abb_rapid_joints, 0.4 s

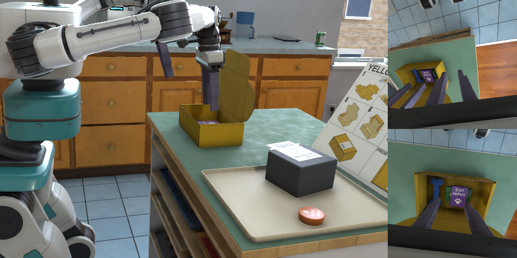R joints 106 10 -99 75 -79 86 -119, 524 -12 102, 10 0 -99, -5 100 0, 65. L joints 125 58 -107 122 -74 73 -114, 423 176 154, 25 -23 -94, -1 97 -24, 30. Torso joints 337. Base. Camera 187 -1207 433, 22 92 -32, 97 -22 6
T_ROB_R: MoveAbsJ [105.9,9.8,-98.9,75.2,-78.6,85.5,-118.6], vmax, fine, tool0;
T_ROB_R: g_MoveTo 65.3;
T_ROB_L: MoveAbsJ [125.2,57.6,-106.9,122.3,-74.4,72.7,-114.4], vmax, fine, tool0;
T_ROB_L: g_MoveTo 29.8;
Set_torso [336.9];
Set_base [0.0,0.0,0.0];

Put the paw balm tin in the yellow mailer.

T_ROB_R: MoveAbsJ [109.8,25.6,-100.1,89.4,-78.9,86.8,-110.3], vmax, fine, tool0;
T_ROB_R: g_MoveTo 69.3;
T_ROB_L: MoveAbsJ [125.3,57.6,-106.9,122.3,-74.3,72.8,-114.4], vmax, fine, tool0;
